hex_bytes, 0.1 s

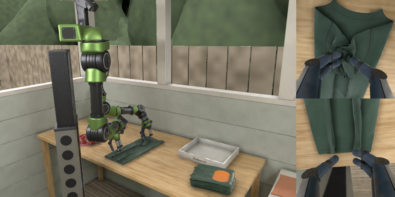R -250 778 1592, 0 100 0, 79 0 -61, 32, tips 0 -25 146, 12 24 146, -12 24 147. L -31 807 1864, 0 100 0, 80 0 -61, 21, tips 0 19 145, 12 -19 146, -12 -19 146. Base. Camera 1659, -1 25 97, 100 2 0

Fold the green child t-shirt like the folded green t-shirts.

800800800800800800BFB8008008008008008008008008007FD804830800800800D25800800800800800800800800800800800800
